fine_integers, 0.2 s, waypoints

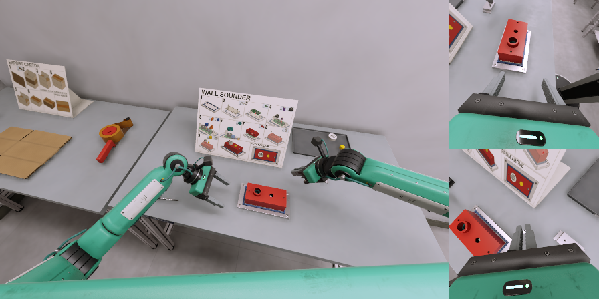R 522 -300 95, 47 32 -82, 57 -82 0, 8. L 448 -13 82, -19 -74 -65, -97 26 -1, 81. Base. Head -2 49. Camera 132 -5 684, 66 -3 -75, -4 -100 0
52186,-29972,9468,-27099,-8538,-8430,772,44780,-1303,8186,14383,-18878,6744,8072,0,0,0,-403,8488

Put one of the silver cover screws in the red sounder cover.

50686,-24783,10658,-25876,-10705,-8041,22,44776,-1317,8193,14383,-18880,6747,8072,3,7,1,-415,8486
